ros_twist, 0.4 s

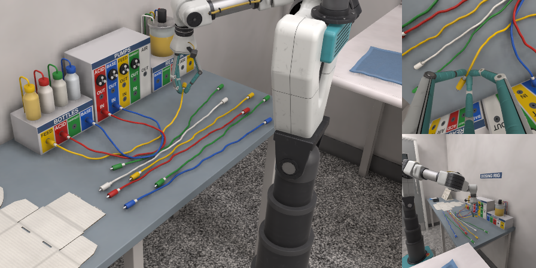R 518 -373 865, 3 0 -100, 93 37 3, 2, tips 0 -13 200, 5 2 201, -3 3 200. Base. Camera -275 1092 1795, 37 -75 -55, -89 -46 3

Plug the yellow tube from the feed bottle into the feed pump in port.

twist: {linear: {x: 0.057, y: 0.071, z: 0.005}, angular: {x: -0.05, y: -0.06, z: 0.71}}
gripper: {position: 0.003}
thumb: {thumb_x: 0.000, thumb_y: 0.000, thumb_z: 0.000}
index: {index_x: 0.000, index_y: 0.000, index_z: 0.000}
middle: {middle_x: 0.000, middle_y: 0.000, middle_z: 0.000}
cmd_vel: {linear: {x: 0.000, y: 0.000}, angular: {z: 0.000}}
